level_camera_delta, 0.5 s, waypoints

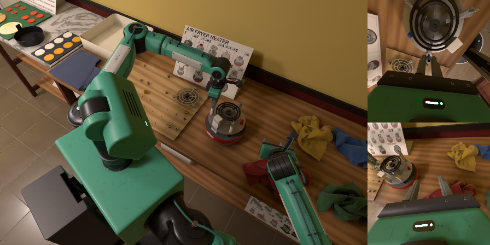R 358 787 466, 23 59 77, 96 0 -29, 52. L 153 842 720, 0 100 0, -38 0 -93, 15. Base. Camera 1887, 1 81 58, 100 -1 0

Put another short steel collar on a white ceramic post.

R500500500500500500500 L500517500500500500486 B500500500
